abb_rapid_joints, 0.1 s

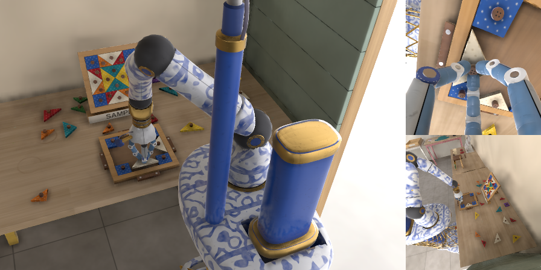R joints -76 43 -43 126 60 34 -3, 336 233 53, -2 2 -100, 99 -17 -2, 8, tips 0 -13 147, 10 6 147, -10 6 146. Torso joints 577. Base. Camera -702 492 1107, 68 -31 -67, -38 -92 4
MoveAbsJ [-76.1,43.4,-42.9,126.3,59.6,34.5,-3.0], vmax, fine, tool0;
g_MoveTo 7.9;
Set_thumb [0.0,-12.7,146.6];
Set_index [10.1,6.3,146.6];
Set_middle [-9.7,5.5,146.3];
Set_torso [577.3];
Set_base [0.0,0.0,0.0];

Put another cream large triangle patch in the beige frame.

MoveAbsJ [-74.6,43.8,-41.6,126.3,60.8,34.0,-4.5], vmax, fine, tool0;
g_MoveTo 0.0;
Set_thumb [0.0,-1.5,140.9];
Set_index [-3.5,-3.0,138.4];
Set_middle [3.2,-2.4,138.3];
